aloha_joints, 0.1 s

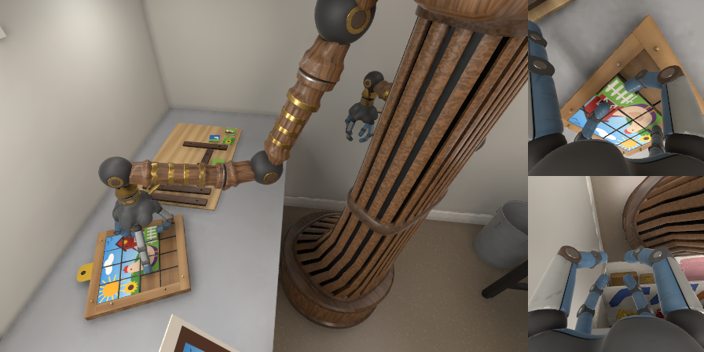R joints -1 -36 1 138 1 -102 -89, 265 -241 23, 0 0 -100, 1 100 0, 50, tips 0 -35 178, 35 0 179, 0 35 179, -35 0 179. L joints 72 17 1 91 0 -107 0, 251 790 30, 0 0 -100, -29 -96 0, 45, tips 0 33 164, 140 0 163, 0 -31 163, -136 0 166. Torso joints 449. Base. Camera -362 755 785, 59 -41 -70, -56 -83 2
[1.259, 0.290, 0.013, 1.584, -0.002, -1.876, 0.005, 0.23, 0.000, 0.033, 0.164, 0.140, 0.000, 0.163, 0.000, -0.031, 0.163, -0.136, 0.000, 0.166, -0.022, -0.622, 0.019, 2.404, 0.014, -1.785, -1.554, 0.25, 0.000, -0.035, 0.178, 0.035, 0.000, 0.179, 0.000, 0.035, 0.179, -0.035, 0.000, 0.179, 0.449, 0.000, 0.000, 0.000]

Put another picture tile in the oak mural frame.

[1.258, 0.286, 0.013, 1.576, -0.002, -1.863, 0.006, 0.21, 0.000, 0.031, 0.163, 0.140, 0.000, 0.163, 0.000, -0.028, 0.161, -0.136, 0.000, 0.166, -0.022, -0.622, 0.019, 2.404, 0.014, -1.785, -1.554, 0.25, 0.000, -0.035, 0.178, 0.034, 0.000, 0.179, 0.000, 0.034, 0.179, -0.034, 0.000, 0.179, 0.449, 0.000, 0.000, 0.000]
